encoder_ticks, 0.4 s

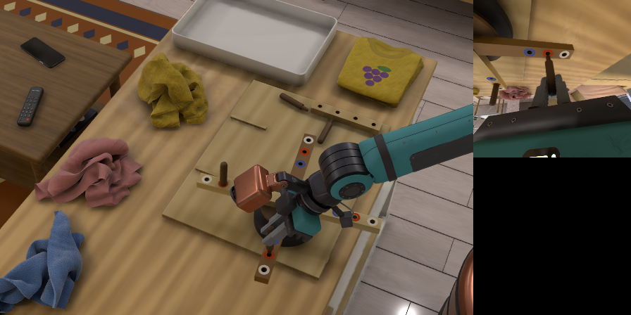R joints -15 5 105 -3 34 6, 797 191 155, 57 12 -82, -20 98 0, 15. Camera 788 1028 1348, 6 -65 -76, -99 -11 2
1876,2106,3244,2011,2437,2112,15

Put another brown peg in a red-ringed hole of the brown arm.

1876,2111,3256,2009,2421,2114,0
